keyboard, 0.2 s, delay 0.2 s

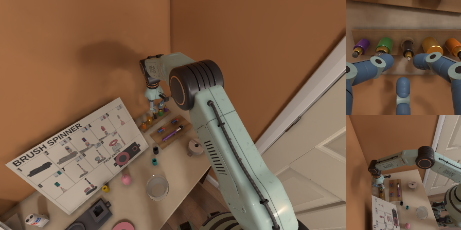R -95 615 574, 1 100 1, -96 1 -29, 27, tips 0 -22 147, 19 11 146, -19 11 146. Base. Camera 728, 0 77 64, 100 0 0

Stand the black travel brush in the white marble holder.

> a2 f23
